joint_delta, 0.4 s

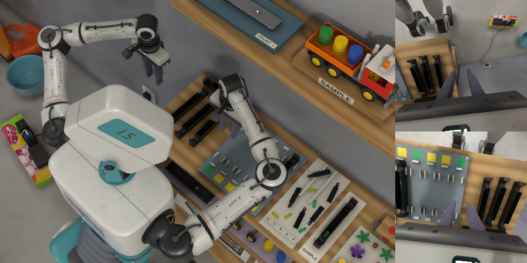R joints 96 14 -87 81 95 -96 -115, 485 -27 74, 0 -1 -100, -4 100 -1, 34. L joints 106 56 -89 104 103 -102 50, 439 276 131, 0 0 -100, -2 100 0, 36. Torso joints 247. Base. Camera -254 -656 1734, 35 37 -86, 70 -71 -2

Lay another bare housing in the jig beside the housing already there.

R488366492383484519514500 L500500500499501500500500 B500500500
